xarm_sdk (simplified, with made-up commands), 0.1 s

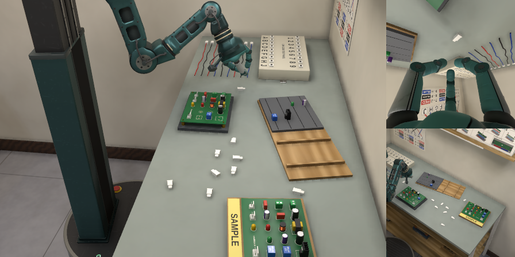R 481 86 99, 42 39 -82, -20 92 34, 19, tips 0 -18 152, 15 9 152, -15 9 152. Base. Camera 357 -1232 715, -4 84 -55, 100 2 -4
arm.set_servo_cartesian([480.5, 86.3, 98.8, 157.3, 27.7, -178.9])
arm.set_gripper_position(107)
arm.move_thumb(0.0, -17.8, 152.2)
arm.move_index(15.4, 8.9, 152.3)
arm.move_middle(-14.9, 8.6, 152.4)
base.move(0.0, 0.0, 0.0)

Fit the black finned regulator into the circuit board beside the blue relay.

arm.set_servo_cartesian([503.8, 87.3, 105.4, 150.2, 29.4, -190.3])
arm.set_gripper_position(108)
arm.move_index(15.1, 9.3, 152.4)
arm.move_middle(-14.6, 9.0, 152.4)
